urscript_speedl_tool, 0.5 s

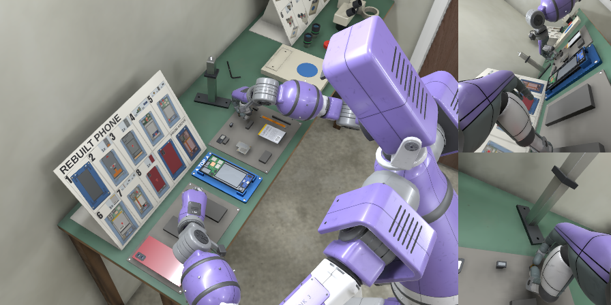R 43 1151 1057, -2 100 2, -52 -3 86, 0, tips 17 35 106, 19 55 108, 7 43 69, -10 41 61. L -98 1100 665, -26 84 47, -18 44 -88, 55, tips 15 1 125, 15 -94 126, 6 -44 74, -10 -40 66. Base. Camera 1159, 0 79 61, 100 0 0

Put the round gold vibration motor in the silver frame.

speedl(in_tool([0.039, -0.059, -0.039, 0.00, 0.00, -0.10]), a=5) # right
rq_move(254) # right
set_thumb([0.000, 0.000, 0.000]) # right
set_index([0.000, 0.000, 0.000]) # right
set_middle([0.000, 0.000, 0.000]) # right
set_ring([0.000, 0.000, 0.000]) # right
speedl(in_tool([0.000, 0.000, 0.000, 0.00, 0.00, 0.00]), a=5) # left
rq_move(108) # left
set_thumb([0.000, 0.000, 0.000]) # left
set_index([0.000, 0.000, 0.000]) # left
set_middle([0.000, 0.000, 0.000]) # left
set_ring([0.000, 0.000, 0.000]) # left
set_base([0.000, 0.000, 0.000])
